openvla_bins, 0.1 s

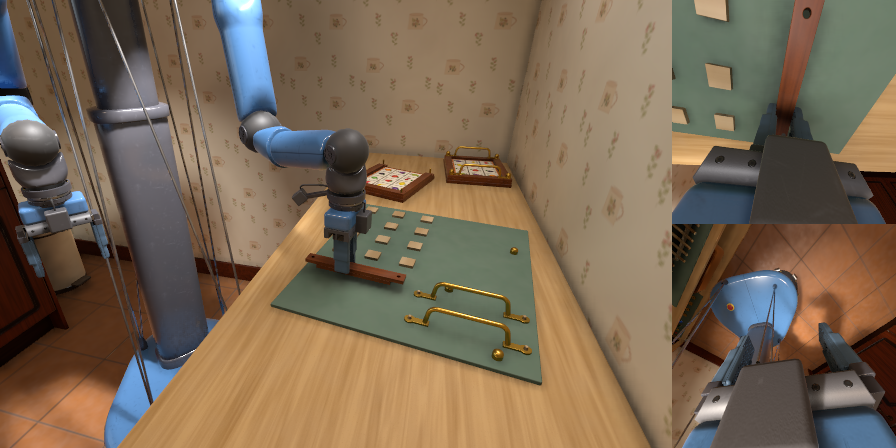R -502 67 710, -1 90 44, -77 28 -57, 94. L 18 75 734, 0 90 44, -38 41 -83, 23. Base. Camera 1233, 0 -90 -44

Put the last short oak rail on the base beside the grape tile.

128 128 128 128 128 128 255 133 113 136 128 128 128 35 128 128 128
